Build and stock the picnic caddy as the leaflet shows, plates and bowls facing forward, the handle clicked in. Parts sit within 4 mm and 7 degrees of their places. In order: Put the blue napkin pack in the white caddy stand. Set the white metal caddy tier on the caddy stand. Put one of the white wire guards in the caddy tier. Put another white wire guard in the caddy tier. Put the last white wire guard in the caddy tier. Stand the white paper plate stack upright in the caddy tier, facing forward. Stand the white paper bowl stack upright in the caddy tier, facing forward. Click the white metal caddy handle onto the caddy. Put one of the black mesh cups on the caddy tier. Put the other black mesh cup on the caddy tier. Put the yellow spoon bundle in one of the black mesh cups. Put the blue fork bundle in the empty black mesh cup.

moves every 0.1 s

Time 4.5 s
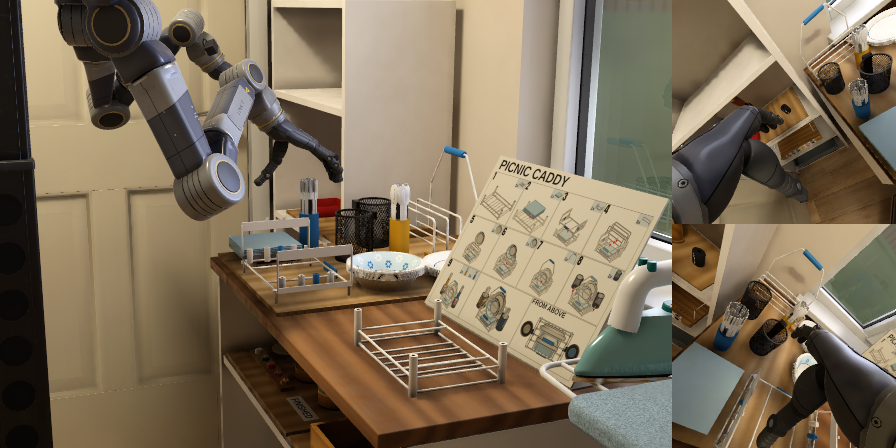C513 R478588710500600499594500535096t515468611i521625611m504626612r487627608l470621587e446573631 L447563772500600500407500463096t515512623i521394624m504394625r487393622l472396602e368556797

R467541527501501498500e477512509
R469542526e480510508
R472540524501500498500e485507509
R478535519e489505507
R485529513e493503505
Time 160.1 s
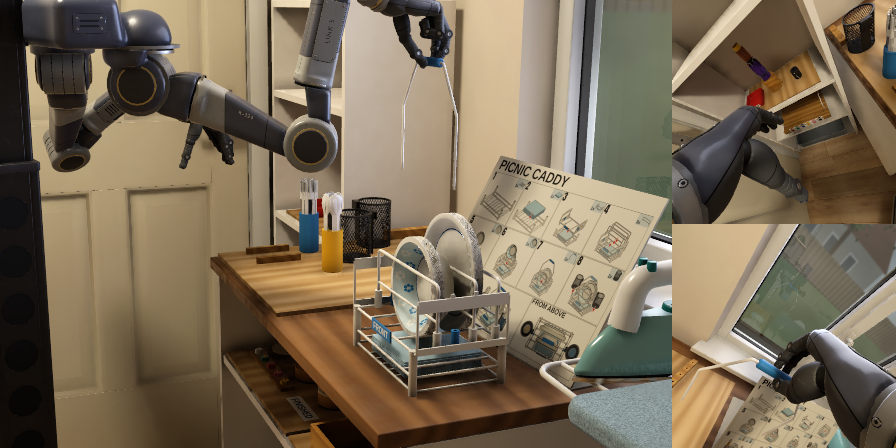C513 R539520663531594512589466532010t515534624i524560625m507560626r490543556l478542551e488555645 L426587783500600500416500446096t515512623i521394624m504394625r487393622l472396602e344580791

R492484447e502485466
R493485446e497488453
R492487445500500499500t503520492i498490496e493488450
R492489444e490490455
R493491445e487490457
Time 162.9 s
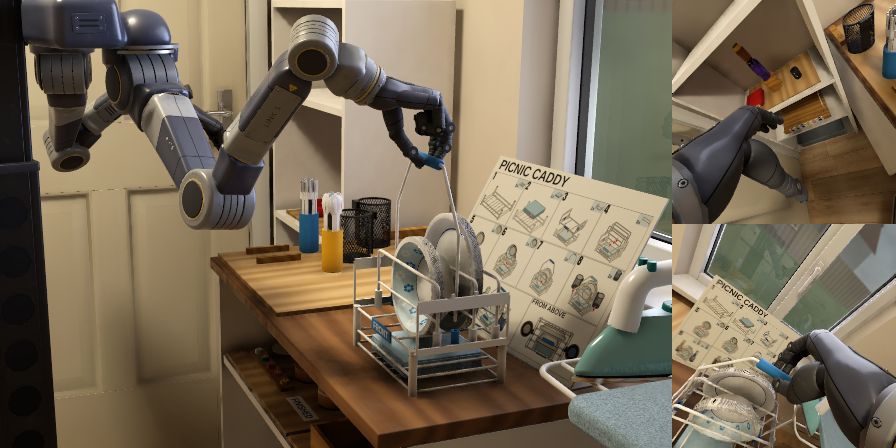C513 R531551583532594512588466532010t516534624i524559625m507559626r490543556l478542551e453570595 L427587783500600500416500446096t515512623i521394624m504394625r487393622l472396602e344580791

hold
R498501500
R497504500499500499500
R497505499
R498504499499499500500
R498502500
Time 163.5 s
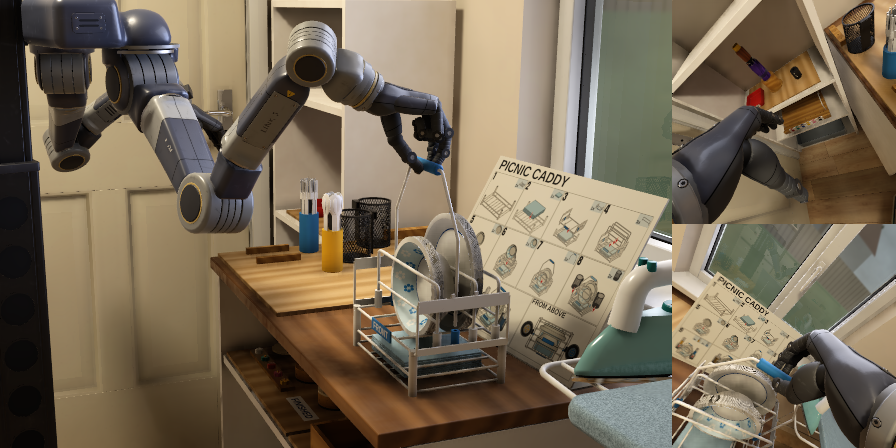C513 R530553583533594511588465532010t516534624i524559625m507559626r490543556l478542551e452572596 L427587783500600500416500446096t515512623i521394624m504394625r487393622l472396602e344580791

hold
hold
hold
R499500500
hold
R499501500
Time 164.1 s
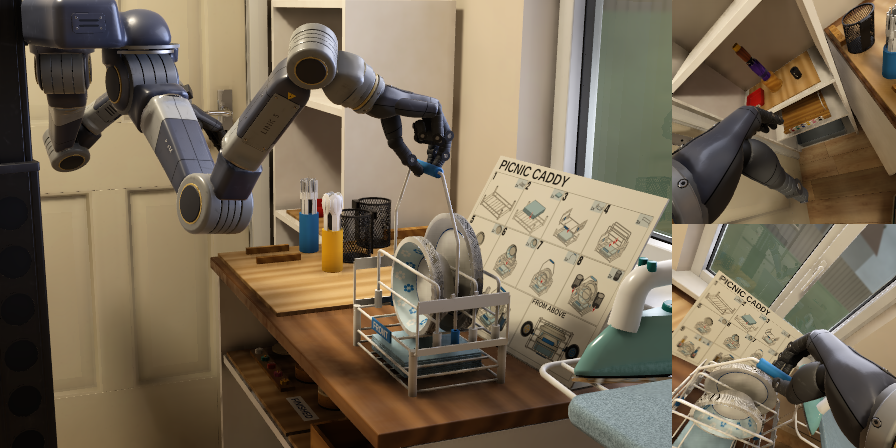C513 R530554583532594511588466533010t516534624i524559625m507559626r490543556l478542551e452572596 L427587783500600500416500446096t515512623i521394624m504394625r487393622l472396602e344580791

R499502501
hold
hold
hold
R498503500t503531486i497485494m499485492r500500501l501499501
R498508500t506542476i496478490m498478488
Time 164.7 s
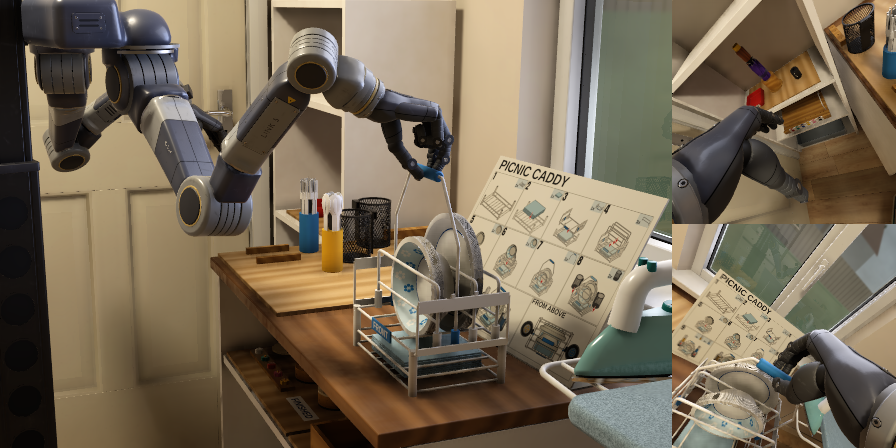C513 R530557583532594511588466533010t516535624i523559625m507559625r490543556l478542551e452573597 L427587783500600500416500446096t515512623i521394624m504394625r487393622l472396602e344580791

R499511500t506543475m498478487
R499511500r500500499l500500499
R499509500i502478490
R498508500
R498510499
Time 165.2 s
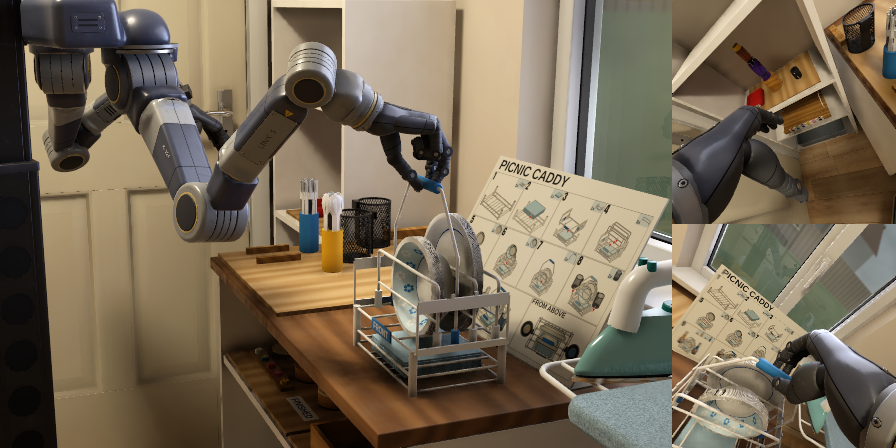C513 R530560583533594511588465533009t517535624i526559625m506559625r490543556l478541551e451576598 L426587783500600500416500446096t515512623i521394624m504394625r487393622l472396602e344580791

R499512500
R500512500500500501500
Ri492480491
hold
hold
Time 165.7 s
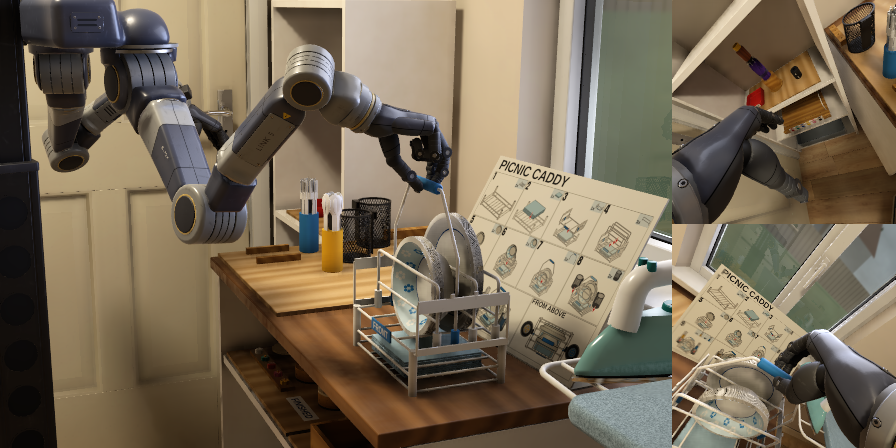C513 R530561583534593510587464533009t515536623i523560625m506560625r490543556l478541551e450577599 L426587783500600500416500446096t515512623i521394624m504394625r487393622l472396602e344580791

Ri496477490
hold
R501510499t504533484i497483493m499482491
R501504500t500512496i497493498m500494498
R501498500t499500500i497501500m500501500
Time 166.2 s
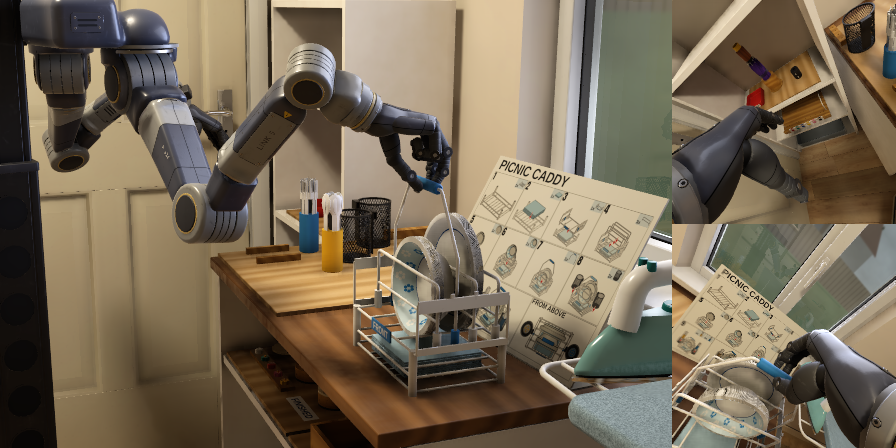C513 R530560583534594511588465533011t516535624i525560625m506560626r490543556l478541551e450577599 L426587783500600500416500446096t515512623i521394624m504394625r487393622l472396602e344580791

R501497499t499498500i498502500m500502500e500495495
R500497499t499498499i499504500m500504500
R497492499t499498499i499505500m500504500
R495488499t499492500i500507500m500507500r500500503l500500503
R494487499i500505500r500499504l500499503
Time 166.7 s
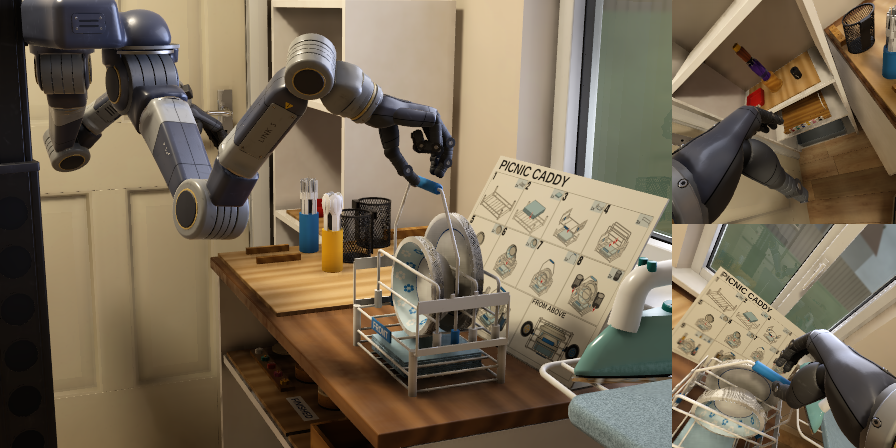C513 R530557582533594511588465533025t515527624i523567625m506567626r490543558l478541552e451574597 L427587783500600500416500446096t515512623i521394624m504394625r487393622l472396602e344580791

R494489499t500495501r500498507l501498506
R496493499r500499504l500499503
Rr500501503
Rr500500502l500500502
hold
R498499501t500497500i501504500m500504500r500500502
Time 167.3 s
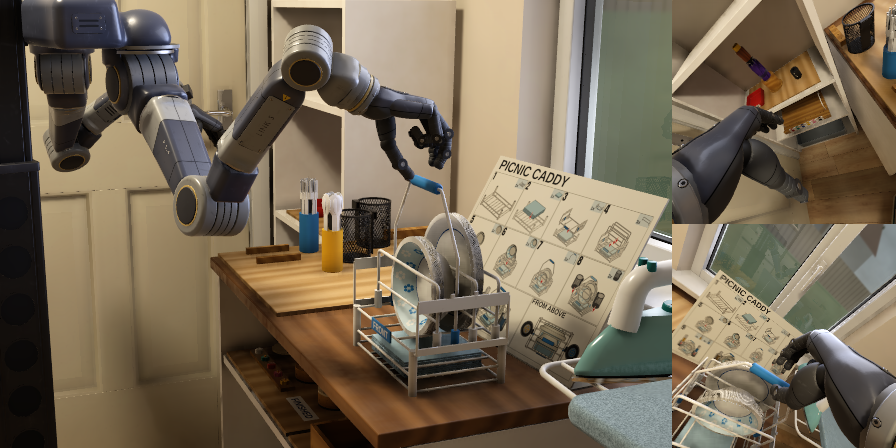C513 R529555582533594511588465533030t515524625i523569625m506569626r490541564l478540558e451573596 L427587783500600500416500446096t515512623i521394624m504394625r487393622l472396602e344580791

R496496507t500488500i501512500m500512500r500499502l501500501
R493495516500499500500t500480500i500520500m500520500l501500501
R491499533500495499500t500475500i500524500m500524500
R490505548500491497500t500479500i500520500m500520500l500499501
R490509557500486495500
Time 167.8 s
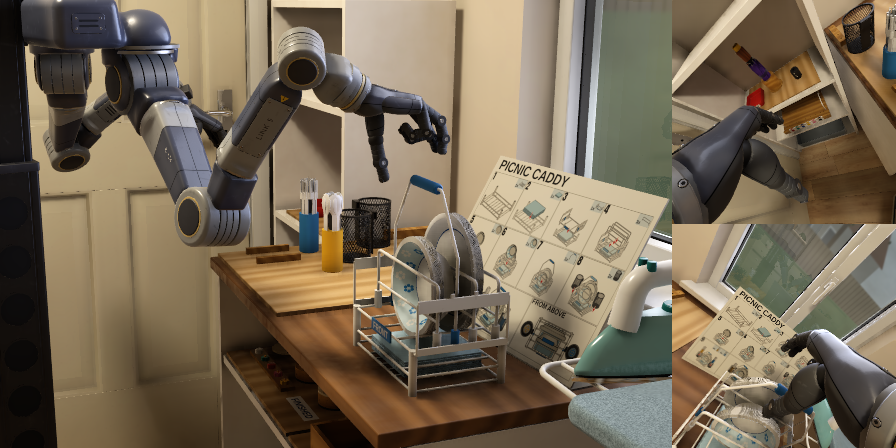C513 R526555599535593513583463541089t514495625i524599626m506598626r490540566l479539559e451578600 L427587783500600500416500446096t515512623i521394624m504394625r487393622l472396602e344580791

R490512560500483495500
R490514560500481495500e494520521
R490515560500480496500
R490515560499480497500
R491516560499480498500
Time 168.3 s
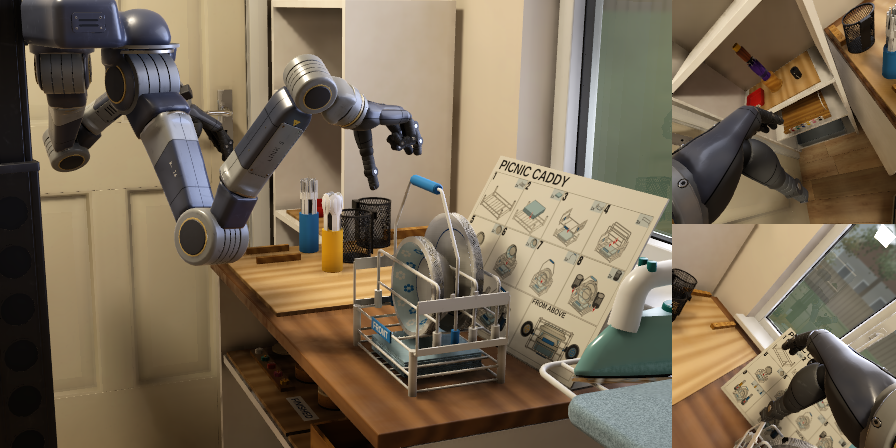C513 R522563632535591524560459568093t515493624i524601626m506601626r490540566l479539560e449589612 L426587783500600500416500446096t515512623i521394624m504394625r487393622l472396602e344580791

R492517560498481499500
R492517560496481500500
R492518559494481500500
R492519559492482501500e508501511
R491519560491482501500
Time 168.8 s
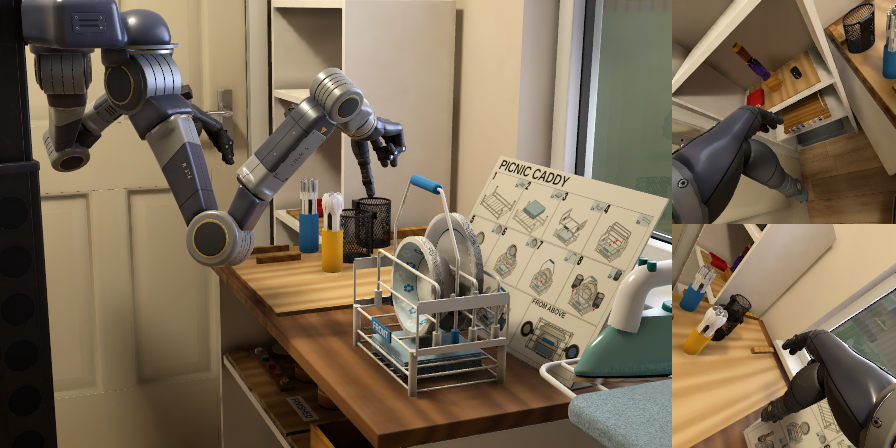C513 R518574666524594525533468589093t515493624i524601626m506601626r490540566l479539560e451592621 L426587783500600500416500445096t515512623i521394624m504394625r487393622l472396602e344580791

R491518560489482500500
R490519560488482500500
R489519560487483499500
R488519561486484498500
R488518560486485498500
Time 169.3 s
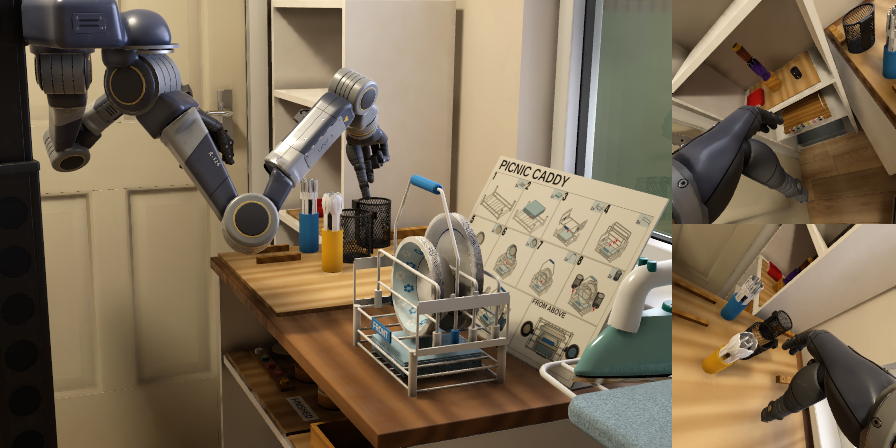C513 R513585699519598507501492600093t515493624i524601626m506601626r490540566l479539560e463588630 L427587783500600500416500446096t515512623i521394624m504394625r487393622l472396602e344580791

R487518558490489498500e520488524
R487519556495494498500e512494523
R489519547
R491518535
R495517519
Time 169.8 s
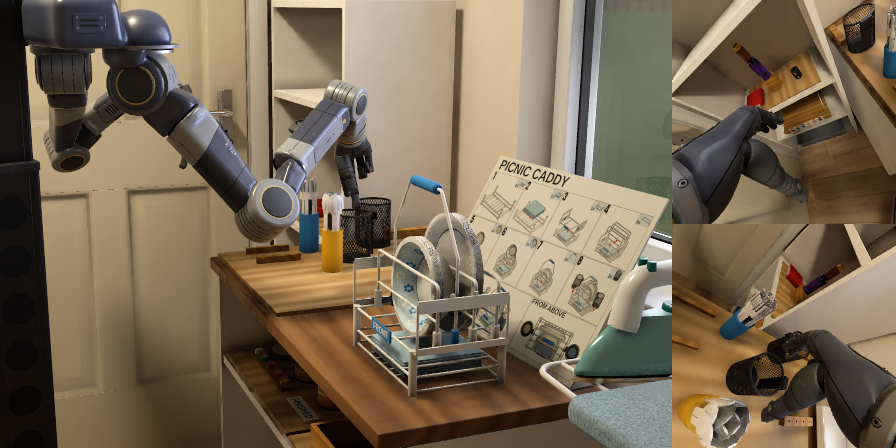C513 R509595724520598501493500600093t515493624i524601626m506601626r490540566l479539560e469585642 L426587783500600500416500446096t515512623i521394624m504394625r487393622l472396602e344580791

R498514507
R499507500
R499502499500500500500
R500500499
hold
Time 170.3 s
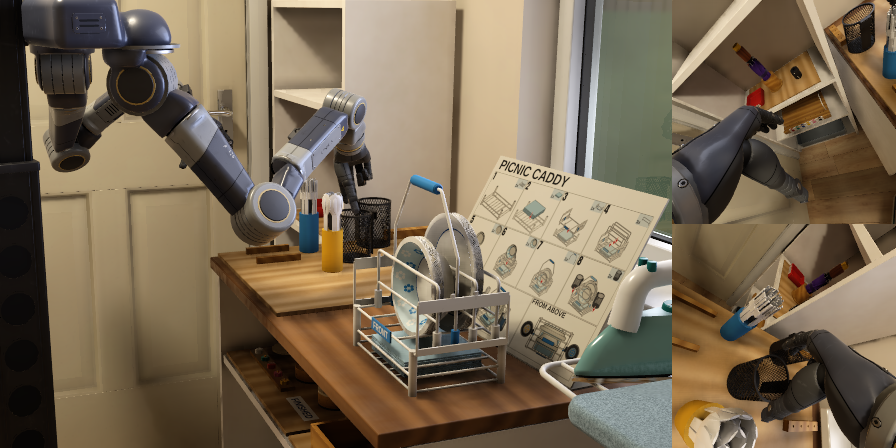C513 R509599725520598501493500600093t515493624i524601626m506601626r490540566l479539560e467587643 L426587783500600500416500446096t515512623i521394624m504394625r487393622l472396602e344580791

hold
hold
R500499498
hold
R500500498
hold
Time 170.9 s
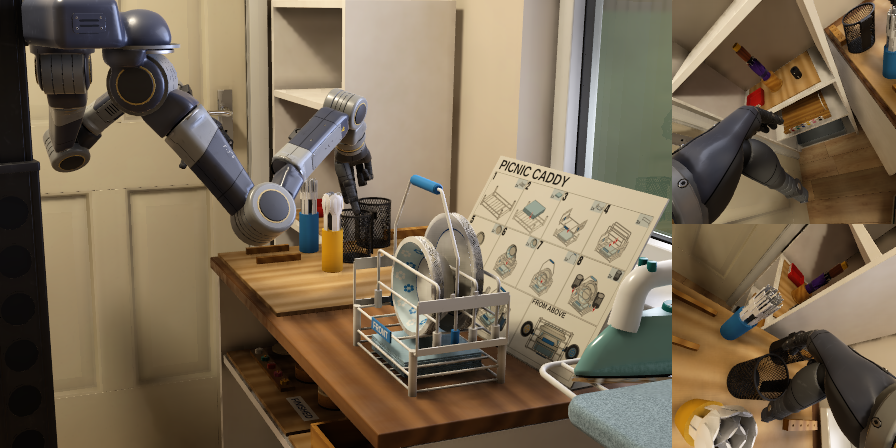C513 R509599724520598501493500600093t515493624i524601626m506601626r490540566l479539560e467587643 L426587783500600500416500446096t515512623i521394624m504394625r487393622l472396602e344580791

hold
hold
R499503500500498500500
R500507500500496500500
R500512500500495499500
R500515500501496499500
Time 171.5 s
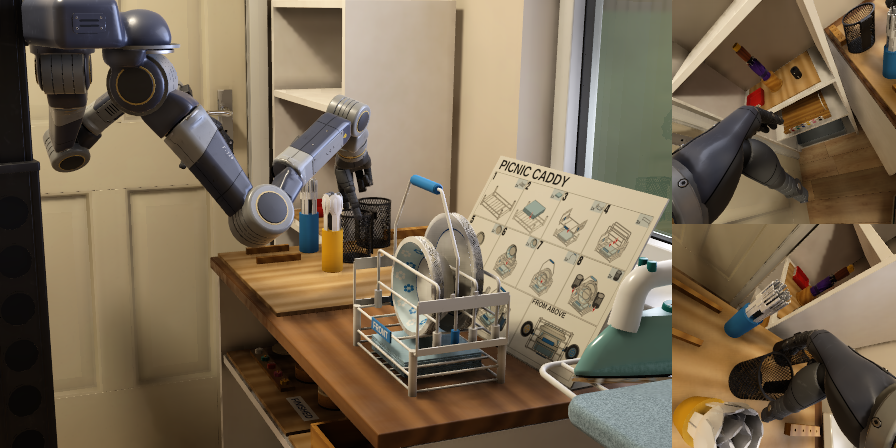C513 R509603724521598502488500599093t515493624i524601626m506601626r490540566l479539560e466587642 L426587783500600500416500446096t515512623i521394624m504394625r487393622l472396602e344580791

R499514500
R499510500
R499505499
hold
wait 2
Rt500508500i500492500m500493500
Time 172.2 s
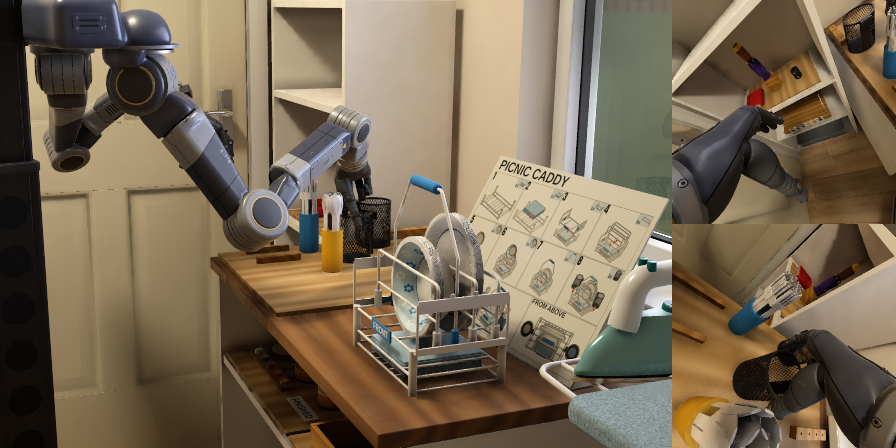C513 R509607724521598503487500599093t515493624i524601626m506601626r490540566l479539560e464589642 L426587783500600500416500446096t515512623i521394624m504394625r487393622l472396602e344580791

Rt500512500i500489500m500489500
Rt500511500i500490500m500489500
Rt500503500i500500499m500500499
Rt500504500i500499500m500499499r500500499
Rt501511500i499495500m500495499r500500497l501501498
Rt501516500i499492501m500491500
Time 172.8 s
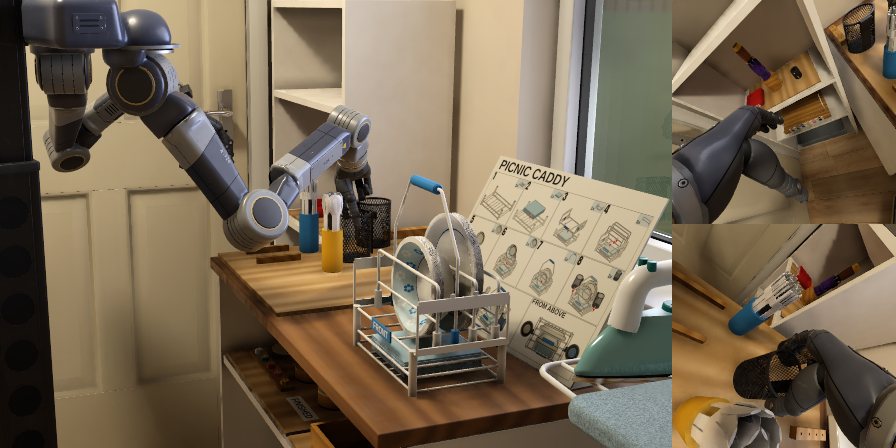C513 R509607725521598503487500599071t515505625i524591625m506591625r490540565l479539559e464589642 L426587783500600500416500446096t515512623i521394624m504394625r487393622l472396602e344580791

Ri499492501r500500497l501500497
Rt500517499i499489500m500490499r500500497l500500497
Rr500500497
R500496499r500500497l500500498
R500488499t501518499i500491500m500492499r500500497l500501498
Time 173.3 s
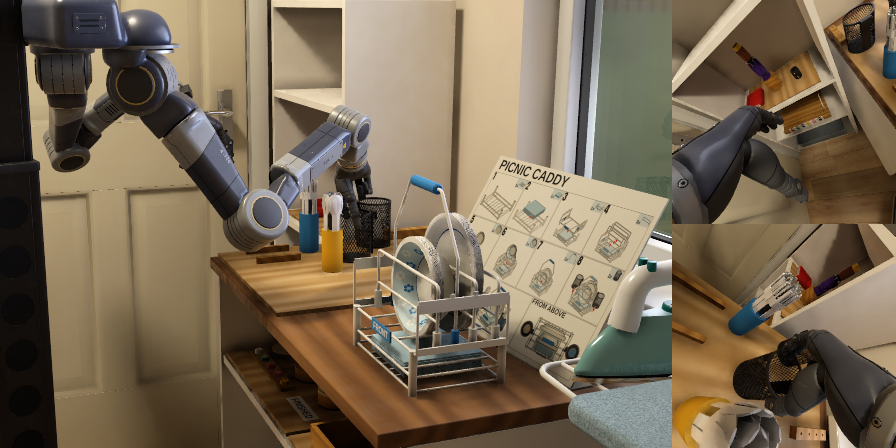C513 R509606724521598503487500599069t515505624i524589626m506589625r490540560l479539555e464589642 L426587783500600500416500446096t515512623i521394624m504394625r487393622l472396602e344580791

R506483491500502500500
R516483477500506500500r500501498l500501498
R523487466501510500500
R524492462502515500500e495501483
R522494460502518500500t500518499r499501499l500501499
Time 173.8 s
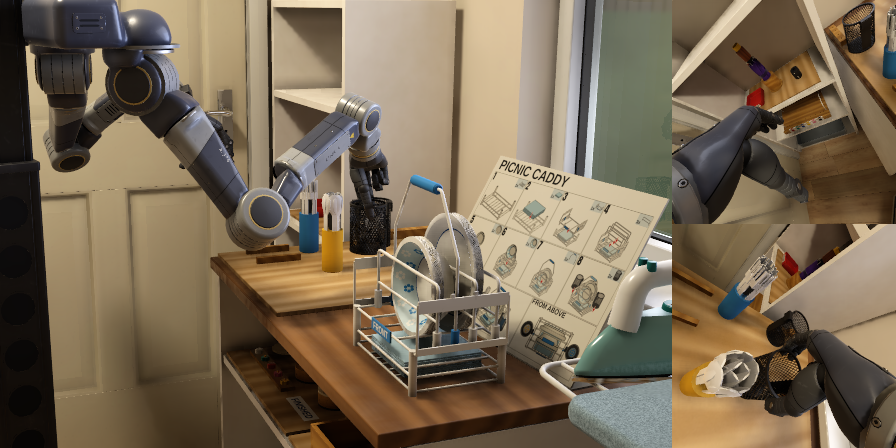C513 R518599712521598501502498600069t515505624i524589626m506589625r491541557l478541552e465588637 L426587783500600500416500446096t515512623i521394624m504394625r487393622l472396602e344580791

R520494460501519500500
R516493459501519500500
R511491458501519500500r500501499
R505491457501519499500
R501491456500519499500
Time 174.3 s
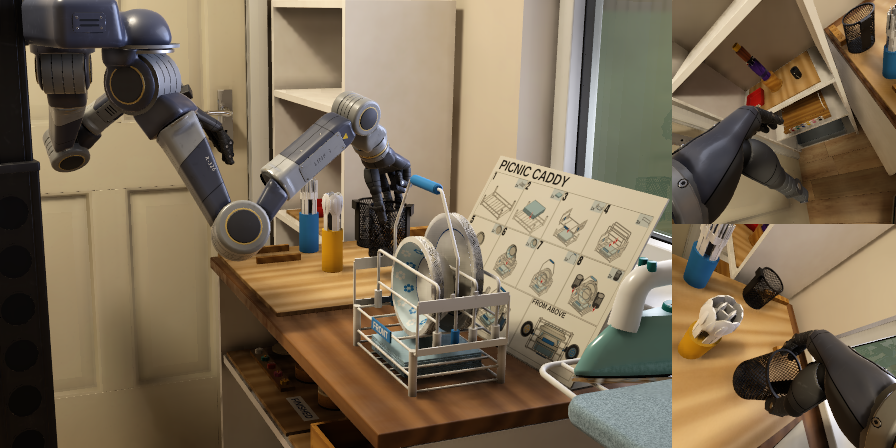C513 R525595689521598497537495593069t515505624i524589626m506589625r490542556l478542551e457592630 L426587783500600500416500446096t515512623i521394624m504394625r487393622l472396602e344580791

R498492456500518500500
R497492457500518500500
R495493457499519500500
R494494457499519501500e488504492
R494494458499519501500e489503491
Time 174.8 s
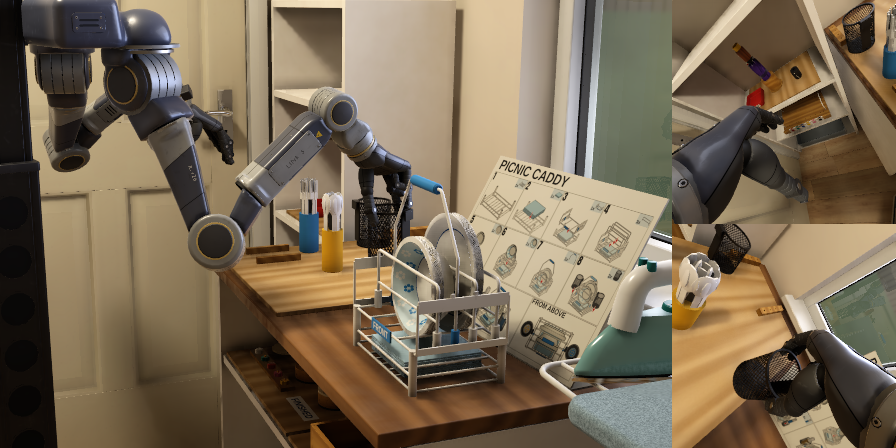C513 R523592665518598489567495574069t515505624i524589626m506589625r490542556l478542551e448596626 L426587783500600500416500446096t515512623i521394624m504394625r487393622l472396602e344580791

R495494458499518501500
R495495457498518501500
R494496457498519501500
R494496457499519501500
R494497456499517502500
